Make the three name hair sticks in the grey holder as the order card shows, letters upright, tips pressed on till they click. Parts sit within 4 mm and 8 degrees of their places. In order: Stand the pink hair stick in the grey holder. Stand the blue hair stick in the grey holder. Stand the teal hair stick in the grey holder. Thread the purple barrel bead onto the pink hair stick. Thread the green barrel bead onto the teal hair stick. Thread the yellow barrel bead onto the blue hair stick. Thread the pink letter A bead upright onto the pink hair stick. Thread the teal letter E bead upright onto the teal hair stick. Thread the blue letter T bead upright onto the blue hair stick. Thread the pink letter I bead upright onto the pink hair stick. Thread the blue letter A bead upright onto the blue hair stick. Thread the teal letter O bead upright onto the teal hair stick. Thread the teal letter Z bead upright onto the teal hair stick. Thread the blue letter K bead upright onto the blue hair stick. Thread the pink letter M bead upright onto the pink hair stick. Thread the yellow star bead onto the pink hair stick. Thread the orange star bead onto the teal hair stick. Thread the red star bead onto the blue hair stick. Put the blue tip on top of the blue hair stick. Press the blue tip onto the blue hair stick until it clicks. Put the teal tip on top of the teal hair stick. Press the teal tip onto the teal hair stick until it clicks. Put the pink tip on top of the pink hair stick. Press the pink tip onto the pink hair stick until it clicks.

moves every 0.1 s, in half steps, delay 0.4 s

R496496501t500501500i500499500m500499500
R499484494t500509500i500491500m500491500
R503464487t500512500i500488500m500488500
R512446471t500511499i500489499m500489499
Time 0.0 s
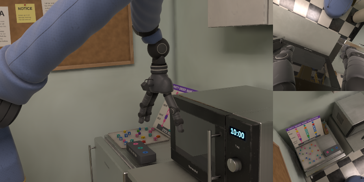C510 R518578529500600500435500576152t500408677i515590678m485590678e505456426

R520436452t500508499i500490499m500490499
R529434436t500506500i500489500m500489500
R533434427t500506500i500488500m500488500
R536434422t500506500i500488500m500488500e471508435
R537434420t500507500i500488500m500488500e472510439
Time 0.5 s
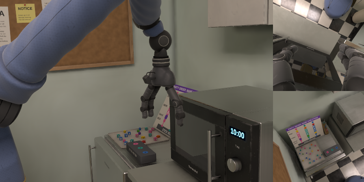C510 R520570524500600500435500576132t500422677i515576678m485576678e502455421

R537438420t500508500i500488500m500488500e466500450
R536444422496500499500t500509500i500495500m500495500e447470467
R533446429t500509500i500495500m500495500e431442485
R528448434t500509500i500496500m500496500e423430497
R524454441t500509500e429434504
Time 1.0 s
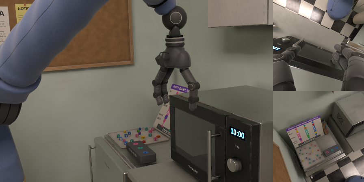C510 R530553504499600501435499576104t500432677i515558678m485558678e493456402

R522462450t500503500i500495500m500495500e441446509
R515474466t500499500i500499500m500499500e459462511
R507486484t500503500i500498500m500498500
Rt500503500i500501500m500501500
hold
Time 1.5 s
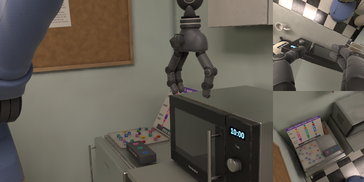C510 R538541486499600500435499576082t500446677i515551678m485551678e475443397

hold
Ri500501500m500501500
hold
R494494501
R492494502
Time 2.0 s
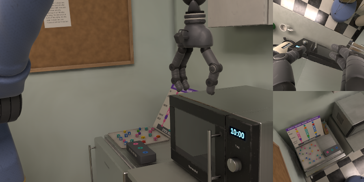C510 R540539483499600500435500576079t500448677i515549678m485549678e470438398

hold
hold
R496496501
hold
B500500502
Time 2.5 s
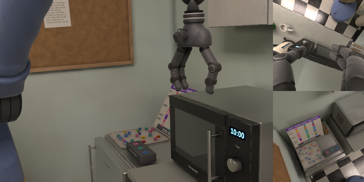C510 R540538483500600500435500576080t500448677i515550678m485550678e469438398

B501500508
B502501518
B503501529
B504502539
B505502548
B506503557
B507503565
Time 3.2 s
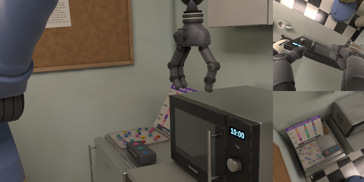C510 R540538491500600500432500573080t500448677i515550678m485550678e472438402

B508503570
B508504575
B508504579
B509504580
B509504580
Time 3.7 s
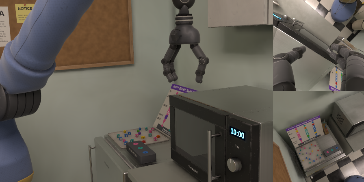C510 R539538534500600500419500558080t500448677i515550678m485550678e489438431

B508504578
B508504575
B508503570
B507503563
B506503557
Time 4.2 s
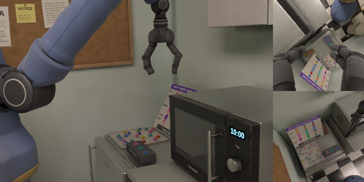C510 R522538593500600499405500532080t500448677i515550678m485550678e504438479

B505502548
B504501538
B503501528
B502501518
hold
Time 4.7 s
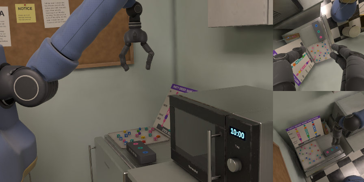C510 R496538636500600499400500508080t500448677i515550678m485550678e506438523

hold
hold
hold
hold
hold
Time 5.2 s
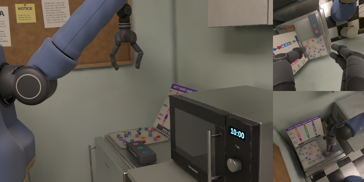C510 R486538648500600499400500501080t500448677i515550678m485550678e504438539

R497504497e504510501
R497514497e504522501
R497524497e505534503
R498534498e503542503
R498542498e505548503
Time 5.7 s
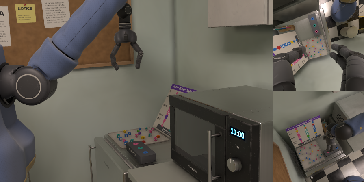C510 R486538648500600499400500501080t500448677i515550678m485550678e504438539

R498550498e509552504
R497546497e507548505
R497540497e505546503
R497536497e504546501
R498538498e505546503
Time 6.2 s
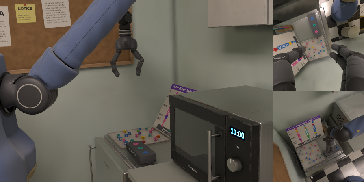C510 R486548648500600499400500501080t500448677i515550678m485550678e504446539

R498536498e503544503
R498538498e503544503
R497538497e505546503
R497536497e505546503
R498536498e502544502
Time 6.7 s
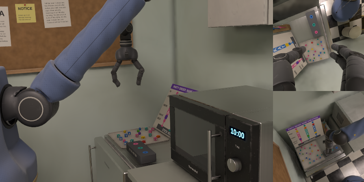C510 R486560648500600499400500501080t500448677i515550678m485550678e505458539

R498538498e503544503
R498538498e505546503
R498538498e505546503
R497538497e504546501
R497538497e502546502
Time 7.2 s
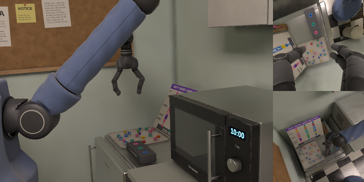C510 R486570648500600499400500501080t500448677i515550678m485550678e505469539

R498538498e502546502
R498534498e502544502
R498526498e500540500
R497516497e500528500
Re500514502
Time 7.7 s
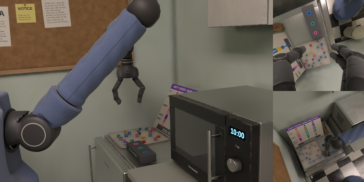C510 R486581647500600499400500501080t500448677i515550678m485550678e505480539

hold
hold
hold
hold
R521496493502502500500t500508500i500492500m500492500
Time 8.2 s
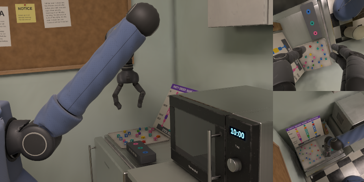C510 R486588647500600500400500501080t500448677i515550678m485550678e504488539

R544494488502506498500t500512500i500488500m500488500
R565494481503508497500t500512500i500488500m500488500
R577494479503510497500t500512500i500488500m500488500e503502467
R589492476505514497500t500512500i500488500m500488500e489490461
R593490475507516494500t500513500i500488500m500488500e498496462
R597490474507516494500t500504499i500497499m500497499e514512464
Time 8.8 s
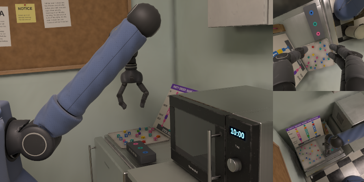C510 R493587646501600500400501504062t500457677i515542678m485542678e505488536

R598492472507518494500t500511497i500491498m500491498
R603494473507520494500t500503499i500498500m500498500
R601494473507518494500t500510498i500493499m500493499
R599494474506518492500t500498501i500500501m500500501
R597496474506518492500t500503499i500497499m500496499
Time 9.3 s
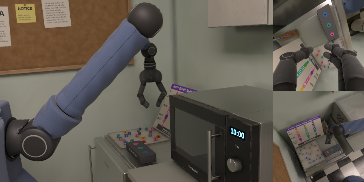C510 R518586640503600506401502517033t500472676i515528678m485528678e506489526

R593502475507516494500t500495502i500502501m500502501
R587508476507514496500
R573514479505510497500
R554518484503508495500
R529524491
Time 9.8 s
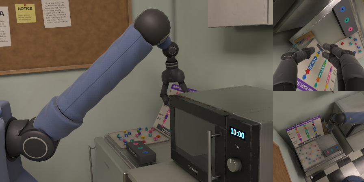C510 R546586634508599511406503533021t500478675i515522677m485522677e510495517

R509528496
R500518498
hold
hold
hold
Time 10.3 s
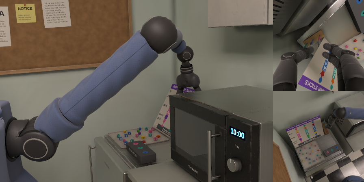C510 R561592630510599514408503540027t500474677i515524678m485524678e515501514

hold
hold
R498498500
R498498502
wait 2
R497496497
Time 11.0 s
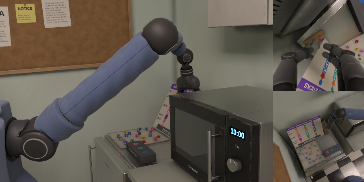C510 R561593630511598514408504540027t500474677i515524678m485524678e516502513

R497500497
R496516493
R495536487
R495556489e522534489
R496564493e525536494
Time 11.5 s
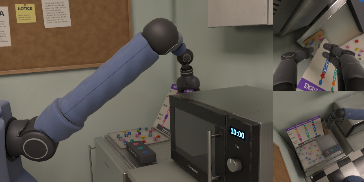C510 R561594631511598514408504540027t500474677i515524678m485524678e516502514

R497558497e524534499
R496546499e521530501
R498528498e515522501
R498512498e511516502
R497504497e508510500
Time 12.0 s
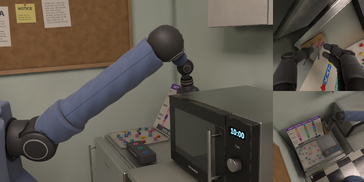C510 R561607629510598514408504540027t500474677i515524678m485524678e520508512

R497502497e506508501
R498498498e505506503
Re505506503
hold
hold
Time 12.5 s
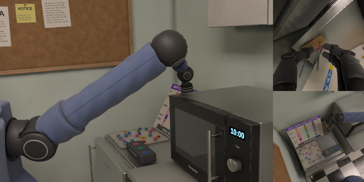C510 R561613629511598514408504540027t500474677i515524678m485524678e523512512

R498508498
R498520500
R498524500
R498518498
R497508497502502500500
hold
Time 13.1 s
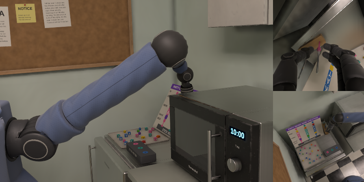C510 R561615629511598514408504540027t500474677i515524678m485524678e523512512

hold
Rt500505500i500496500m500496500
Ri500495500m500495500
R498498498t500505500i500495500m500495500
Rt500505500i500495500m500495500
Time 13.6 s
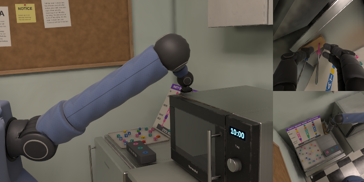C510 R561619629511598515409504541027t500474677i515524678m485524678e525515511

Rt500505500i500495500m500495500
Rt500505500i500495500m500495500
Rt500505500i500495500m500495500
Rt500505500i500495500m500495500
Rt500500499i500495500m500500499
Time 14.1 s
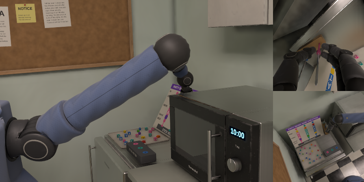C510 R561619629511598515409504541015t500480677i515519678m485519678e525515511

Rt500499499i500495500m500500499
Rt500503499i500499500m500497499
Rt500507499i500499499m500494499
Rt500509497i500498498m500493498
Rm500492497
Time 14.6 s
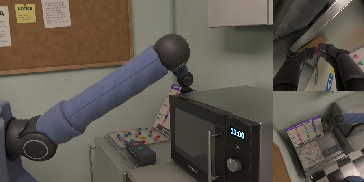C510 R561619629511598515409504541005t500485677i515510678m485515678e525515511

Ri500498499
Rt500506498
hold
hold
R498480498
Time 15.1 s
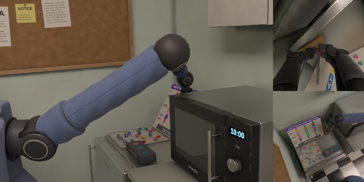C510 R561619629511598515409504541001t500488676i515507676m485515679e525515511

R498462498
R496442499
R489430498
R458430503
R422442507
R401454508e480474500
R392466510498498502500
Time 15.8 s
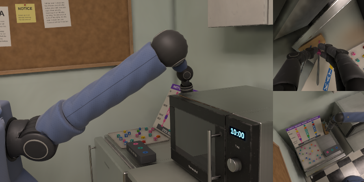C510 R560610629511598515409504541001t500488677i515506676m485515679e523512511

R385472509
R385476509
R385480509501500504500
R386482511
R388486511e488484521
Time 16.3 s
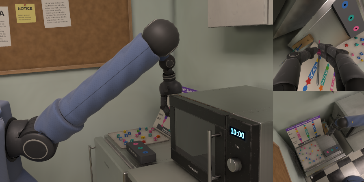C510 R538598631511598514409504540001t500488677i515506676m485515679e517503510

R390488510
R401492508499500504500
R419500506
R444512504
R466520502
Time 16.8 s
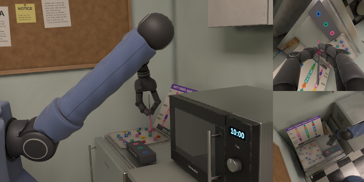C510 R508594634511598514409504541001t500488677i515506676m485515679e513498513

R484520500
R493514497
R495506497
R497502497
R498498498
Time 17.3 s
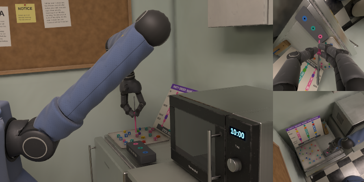C510 R492597636510599513409503541001t500488677i515506676m485515679e511496519

hold
hold
hold
R497516497
R497534497
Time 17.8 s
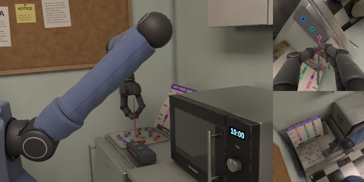C510 R492599636509599514409503541001t500488677i515506676m485515679e513497520

R499538496
R497532497
R497522497
R498512498
R498504498
hold
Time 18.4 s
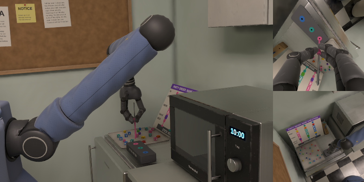C510 R492605636509599513409503541001t500488677i515506676m485515679e515500521

R498498498
hold
hold
hold
R496500499
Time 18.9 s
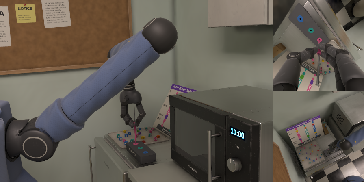C510 R492609636509599514409503541001t500488677i515506676m485515679e517502522

R496504499
R498504498
R497502497
R497502497
R498502498
R498502498
R498502498
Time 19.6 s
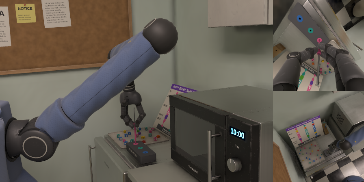C510 R492610636509599514409503541001t500488677i515506676m485515679e517502523

hold
hold
Rt500505498m500490497
hold
R498500498
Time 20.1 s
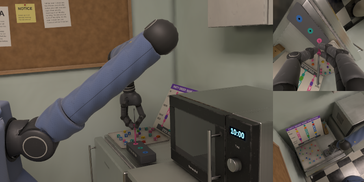C510 R492611636509599513409503541001t500488677i515506676m485515679e518503523

R497514497
R497528495
R499530494
R499522496t500504498m500493497
R497510497t500501499m500498499
Rt500499500i500501500m500501500
Rt500498500i500503500m500502500
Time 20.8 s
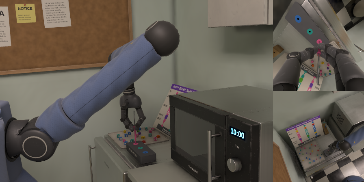C510 R492615636509599513409503541001t500487677i515506676m485515679e519505524

Rt500497500i500504500m500503500
Rt500496500i500505500m500504500
Rt500489499i500514501m500510499
Rt500491500i500513502m500507500
Ri500510502m500504500
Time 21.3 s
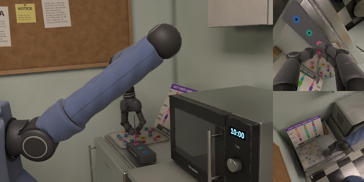C510 R492618635509599514409503541004t500485677i515507676m485516679e521507524

Rt500498500i500505501
hold
hold
Ri500501500
hold
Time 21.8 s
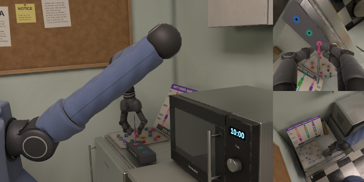C510 R492618635509599514409503541026t500475677i515522678m485525679e521507524

hold
R498472498
R498444498
R498420498e472466478
R500406500
R504394499
R516396498500498500500
